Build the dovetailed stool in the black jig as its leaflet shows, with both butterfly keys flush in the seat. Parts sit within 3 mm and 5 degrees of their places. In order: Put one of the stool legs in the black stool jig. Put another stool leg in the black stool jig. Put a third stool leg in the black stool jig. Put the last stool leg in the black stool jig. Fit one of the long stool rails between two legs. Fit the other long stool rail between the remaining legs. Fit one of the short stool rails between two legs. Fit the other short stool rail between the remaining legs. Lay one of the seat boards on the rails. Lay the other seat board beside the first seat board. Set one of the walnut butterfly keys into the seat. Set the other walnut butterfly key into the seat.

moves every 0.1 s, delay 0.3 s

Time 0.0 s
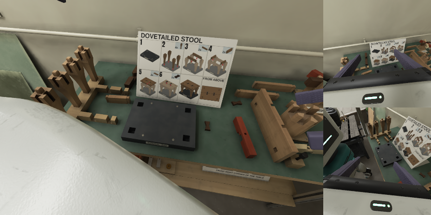C552 R560556287426560530554527580128e620559207 L459527352542556572591480463128e371526276 E534551

hold
B500500496
B500500487
B500500474
L501500500 B500500461
R501500499 B500500449
L501500500 B500500440
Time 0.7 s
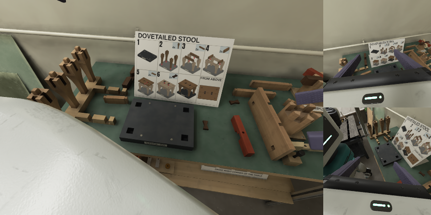C552 R560556287426560530554527580128e620559209 L459527352542556572591479463128e371526274 E534551

L501500500 B500500433
L501500500 B500500428
B500500426
B500500426
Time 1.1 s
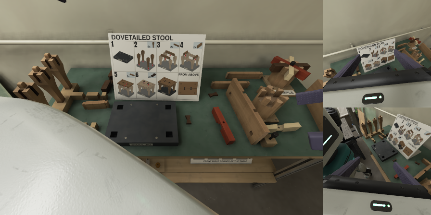C552 R561556287426560530554527580128e620559210 L459527352542556572591480463128e370526273 E534551

B500500427
B500500432
B500500439
R500500500 B500500448
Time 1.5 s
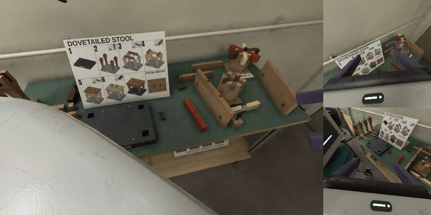C552 R560556287426560530554527580128e620559211 L459527352542556572591480463128e370526273 E534551

B500500458
B500500471
L499500500 B500500484
R499500501 L498500500 B503500495
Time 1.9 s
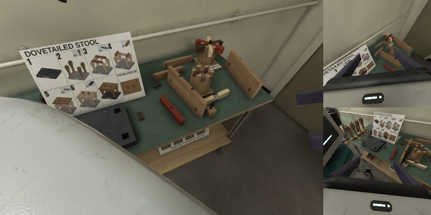C552 R561556287426560530554527580128e620559209 L459527352542556572591480463128e371526274 E534551

B515500500
B531500501
B545500500
B550500499
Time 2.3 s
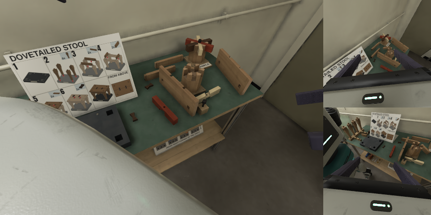C552 R560556287426560530554526580128e620560207 L459527352542556572591480463128e371526276 E534551

B548500499
B538500499
B522500499
B506500501
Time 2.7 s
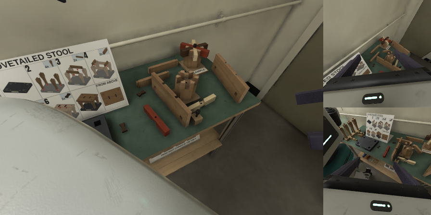C552 R560556287426560530554527580128e618559205 L459527352542556572591480463128e370526273 E534551

B499500507
B498500515
B499500523
R500501502 L500501501 B500500530
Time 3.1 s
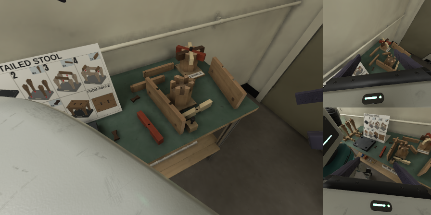C552 R560556287426560529554527580128e620559207 L459527352542556572591480463128e371526276 E534551

B501500538
B501500546
L500500500 B500500552
B500500558
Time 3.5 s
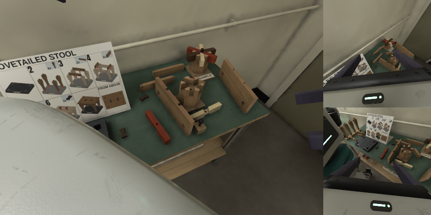C552 R560556287426560530554527580128e619559206 L459527352542556572591480463128e372526277 E534551

B500500564
L499500500 B500500569
B500500573
R499500500 B500500576
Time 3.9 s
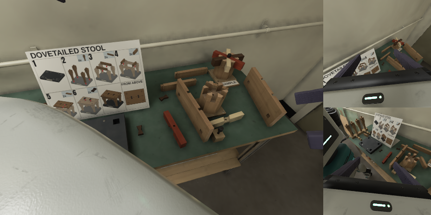C552 R560556288426560530554527580128e619559204 L458527352542556572591480463128e373526278 E534551

B500500579
B500500581
B500500582
B500500583
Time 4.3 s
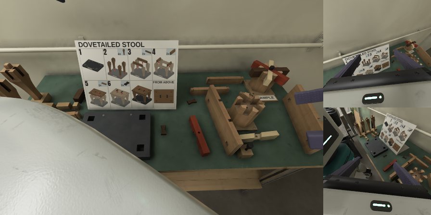C552 R560556288426560530554527580128e619559204 L458527352542556572591479463128e373526279 E534551

B500500583
B500500581
B500500579
B500500576
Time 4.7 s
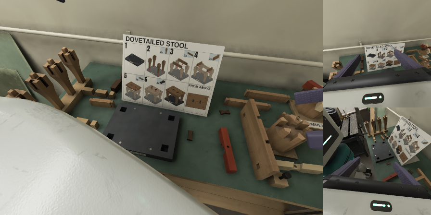C552 R560556288426560529554527580128e620559208 L458527352542556572591479463128e371526275 E534551

B500500572
B500500568
B500500563
B500500558
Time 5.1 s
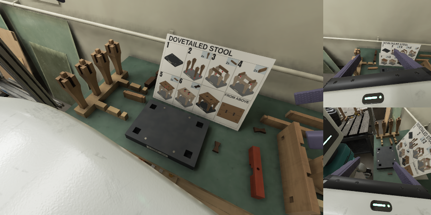C552 R560556288426560529554527580128e619559204 L458527352542556572591479463128e373526278 E534551

B500500551
B500500545
B500500537
L501500500 B500500530
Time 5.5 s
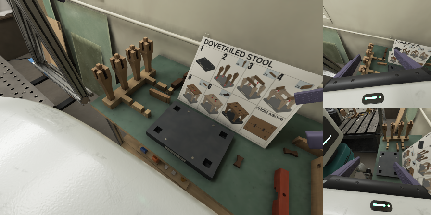C552 R560556288426560530554527580128e619559205 L458527352542556572591479463128e372526277 E534551

R501500499 B500500522
B500500514
L501500500 B500500506
hold
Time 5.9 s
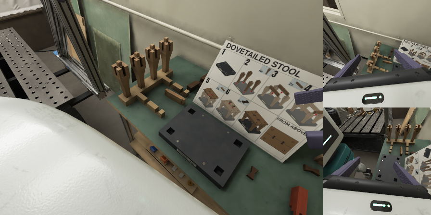C552 R560556288426560530554527580128e620559207 L458527352542556572591479463128e372526276 E534551

hold
hold
hold
E493500
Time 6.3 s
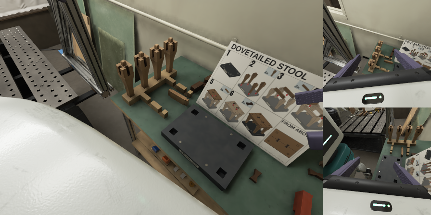C552 R560556287426560530554527580128e620559207 L459527352542556572591480463128e371526276 E534551

E470501
E439502
E410502
E397502
E406502
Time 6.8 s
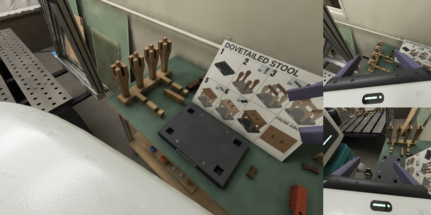C552 R556556291424560525548527583128e621559215 L451527349537556574593480469128e369526267 E530551

E434502
hold
hold
hold
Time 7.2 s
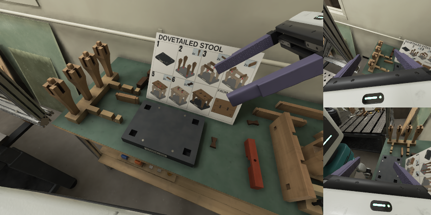C552 R528555309421560493511527596128e618559265 L408527320504556583598480509128e366526212 E507552

hold
hold
hold
R509496504500503499500 L500508509500499500460
R520492509501508499500 L500518519499497500460
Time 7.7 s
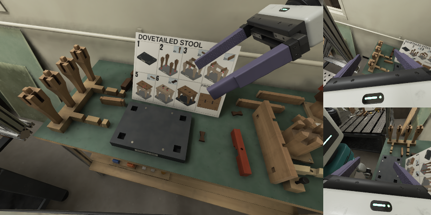C552 R522555311421560486504527596128e615559275 L402527312498556583596480517128e368526202 E502552

R530496515502517497500 L499531529496493500460
R535502518503523495500 L498539533495488501460
R530504516502521495500 L498536529495488501477
R521503512501517496500 L498527522496490501500
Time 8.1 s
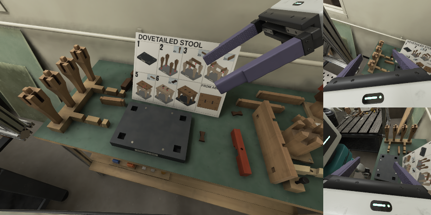C552 R528553314421561494512526596128e617558273 L401532318495557582596480520105e367525205 E502552

R517503510501514497500 L497522518496490500500
R518503509502513497500 L497522518496489500500e501558574
R523504512501517496500 L496528525494486499500e515553575
R531505515501524495500 L498534534492482499500e525538575
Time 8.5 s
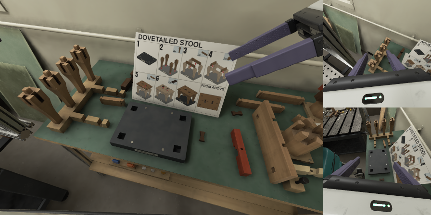C552 R539555320428567518542521588128e626554261 L401546330481563575592483537071e362528228 E502552

R538506517500528494500 L499539541490478499500e530519569
R541506517499529493500 L499537545490475499500e533501562
R540506516499528493500 L499532546490475498500e534490554
R538506515499527494500 L499527545491476496500e535484547
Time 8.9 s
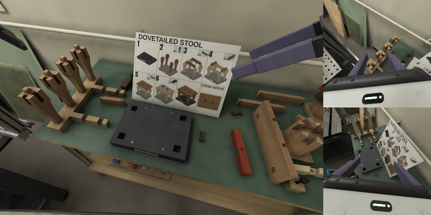C552 R549556325438570536564517575128e631550252 L400557340470570565582485555071e368549259 E502552

R535505513498525494500 L499522543492477496500e537480542
R531505510498522495500 L499517538494480496500e537486535
R527504509498519496500 L499513534496483496500e538492530
R526503508498518496500 L500512531497485496500e540492527
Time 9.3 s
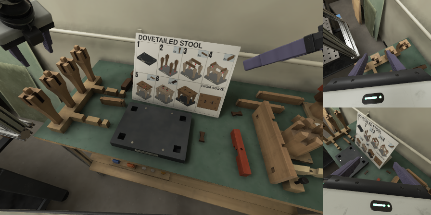C552 R566560332465575556590511542128e634546246 L400573359453580538556494582071e383547283 E502552

R532505510497522496500 L500513528498489497500
R539508512496526496500 L500514524499494498500
R536512511496520496500 L499509516
R527515508498511497500 L498503507501500500500
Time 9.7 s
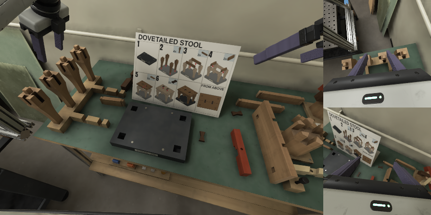C552 R581561336492579560600504508128e633546249 L400580375451586515529500596071e401542298 E502552

R515511504
R505504501500501500500
hold
hold
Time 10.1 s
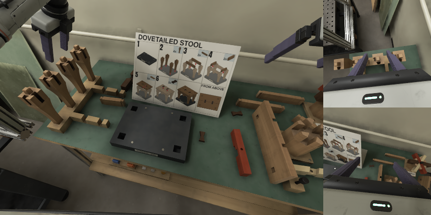C553 R594566340510582557599500483128e631547252 L400584380452587512525501597071e411541302 E502552

hold
L500508500
L500518501
L499526501
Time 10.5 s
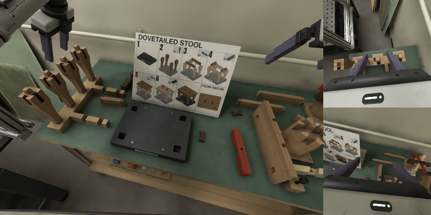C553 R595567340510582556598500482128e632547252 L400584381451587513526500597071e410541302 E502552

L499528500
L500526500
L500522500
L500517500
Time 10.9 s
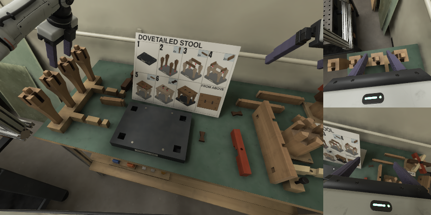C553 R595567340510582556598500482128e631547252 L400592381451587513526500597071e410544302 E502552

L500513500
L500507500
L500503500
hold
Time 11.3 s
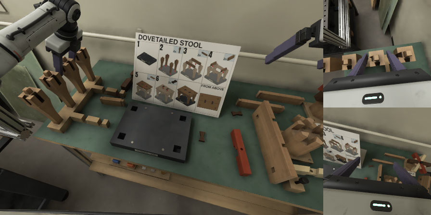C552 R595567340510582556598500482128e631547252 L400600381451586513526500597071e409549301 E502552

L500500500500500500460
L500500500500500500460
L500500500500500500460
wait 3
L500500500500500500460
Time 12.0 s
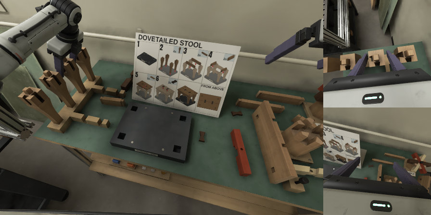C552 R595567340510582556598500482128e631547252 L400602381451586513526500597071e409550301 E502552

L500500500500500500490
L500500500500500500490
L500500500500500500490
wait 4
L500491500
L500482500
L501474500
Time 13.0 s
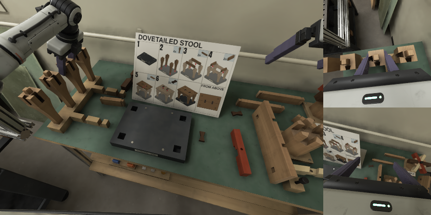C552 R595567340510582556598500482128e631547252 L400602381451586513526500597048e409550301 E502552

L503471499
L514465496500503500500
L528462492500507500500
L544471487500514500500
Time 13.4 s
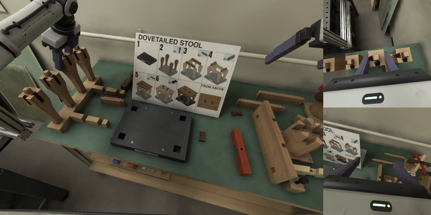C553 R595567340510582556598500482128e632547252 L400594381452587513526500597048e409547301 E502552

L556485485500520500500e493498497
L561495483500523500500e494493498
L563497483499524500500e496482499
Re501499499 L565497482499524500500e501477501
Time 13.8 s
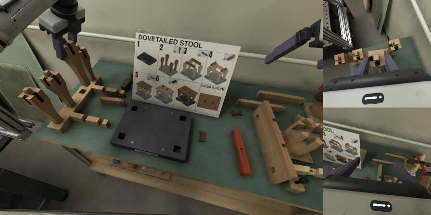C552 R595567340510582556598500482128e631547252 L415581377454586521541499591048e408543301 E502552

L565498481499524499500e507480503
L565498481499525499500e512488505
L565498481499525499500e515494506
L565498481499525500500
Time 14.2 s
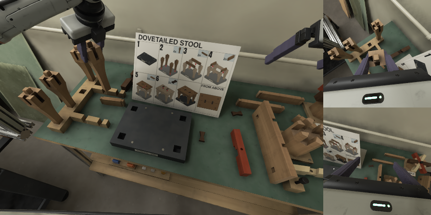C552 R595567340510582557598500482128e632547252 L442579369463586536570500571048e407537301 E502552

L565496482499525500500
L565497481500525499500
L565497480500525499500
L564497480500525500500
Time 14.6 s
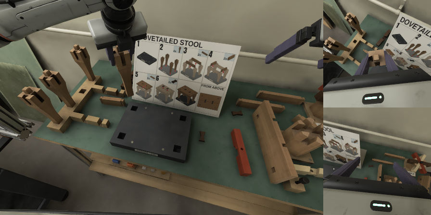C553 R595567340510582556598500482128e632546252 L470578360479586546592501540048e413533303 E502552

L565497480500525500500
L565498480500524499500
L561502480500521499500
L549512483500515500500
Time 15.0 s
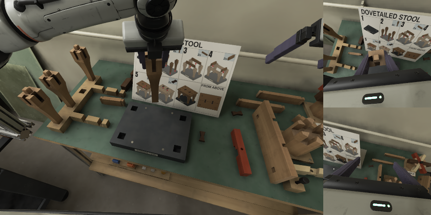C553 R595567340510582556598500482128e632546252 L498577351497586550600501504048e425533306 E502552

L536522488500509500500
L519523494500504499500
L506519498
L500509500
